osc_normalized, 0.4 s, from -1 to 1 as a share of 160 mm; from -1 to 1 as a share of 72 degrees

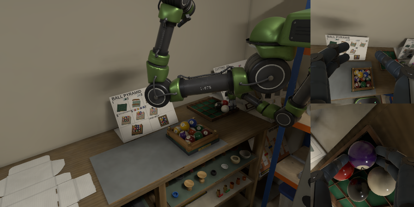R 616 -278 50, 16 -30 -94, -81 51 -30, 49, tips 0 -34 145, 12 32 146, -12 32 147. L 466 325 670, 83 -16 -53, -12 -99 11, 47, tips 0 33 145, 12 -32 147, -12 -32 146. Base. Camera -300 839 741, 80 -41 -43, -49 -87 -8

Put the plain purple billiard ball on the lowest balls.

[0.005, -0.001, 0.014, 0.000, 0.000, 0.000, 0.51, 0.000, 0.125, -0.044, 0.000, -0.100, -0.031, 0.000, -0.098, -0.031, 0.000, 0.000, 0.000, 0.000, 0.000, 0.000, 0.24, 0.000, 0.000, 0.000, 0.000, 0.000, 0.000, 0.000, 0.000, 0.000, 0.000, 0.000, 0.000]
